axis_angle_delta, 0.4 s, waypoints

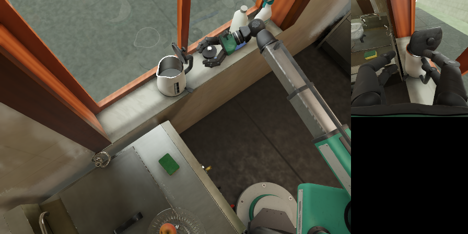R 616 689 300, -46 80 -39, 87 49 0, 57, tips 18 -37 147, 18 37 147, -18 37 147, -18 -37 146. Camera 11 700 1294, 29 6 -95, 17 -98 -1

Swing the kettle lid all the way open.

position: -3.4 -3.8 -0.6; rotation: -0.28 -0.16 -0.94 4.7; gripper: 7.1; thumb: 0.0 -0.7 0.0; index: 0.0 0.7 0.0; middle: 0.0 0.7 0.0; ring: 0.0 -0.7 0.0
